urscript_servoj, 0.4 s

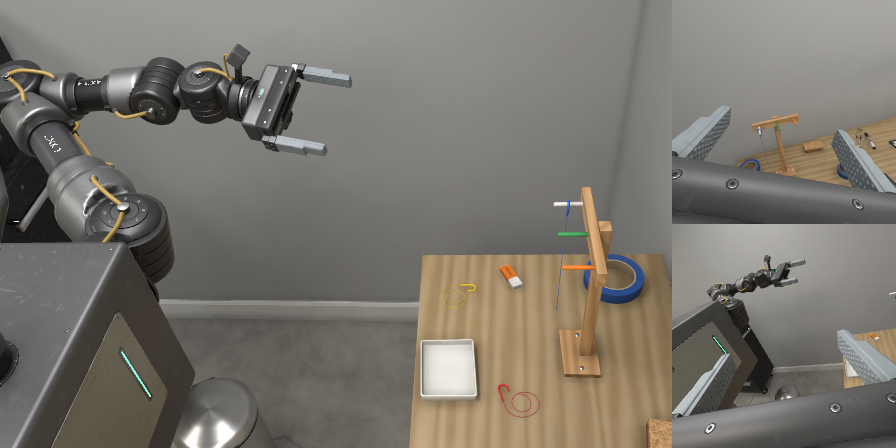R joints 70 38 -35 110 -56 45 -89, 428 -81 562, -35 93 -12, 93 33 -16, 110. L joints 78 141 -76 144 0 10 -101, 314 487 548, 97 -22 -10, -24 -90 -35, 110. Torso joints 881. Camera 524 -303 1082, -21 71 -68, 98 14 -16
servoj([1.2300, 0.6590, -0.6035, 1.9283, -0.9744, 0.7786, -1.5464]) # right
rq_move(0) # right
servoj([1.3553, 2.4669, -1.3178, 2.5100, 0.0000, 0.1671, -1.7547]) # left
rq_move(0) # left
set_torso([0.881])

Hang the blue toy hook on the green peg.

servoj([1.2326, 0.6556, -0.6083, 1.9216, -0.9765, 0.7782, -1.5509]) # right
servoj([1.3173, 2.3927, -1.3088, 2.4641, -0.0205, 0.1857, -1.7627]) # left
rq_move(93) # left
